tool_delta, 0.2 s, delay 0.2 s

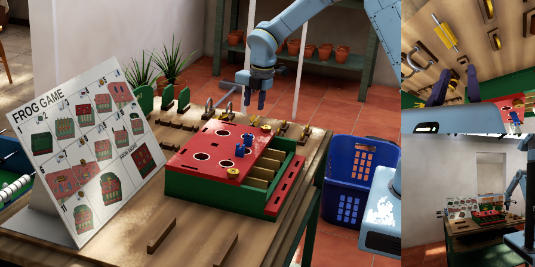R 200 631 1582, 0 100 0, 80 0 -60, 34. Camera 730, 2 42 91, 100 -5 0

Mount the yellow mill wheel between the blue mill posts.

R548478538500499471500
